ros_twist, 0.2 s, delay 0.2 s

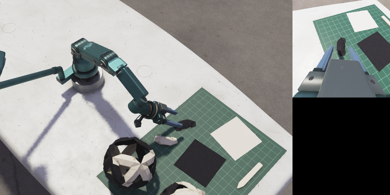R 466 78 786, 37 62 -69, 85 -53 -2, 52. Camera 917 -587 2027, -40 43 -81, 73 68 0

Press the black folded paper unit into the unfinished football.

twist: {linear: {x: 0.000, y: 0.000, z: 0.000}, angular: {x: 0.00, y: 0.00, z: 0.00}}
gripper: {position: 0.052}
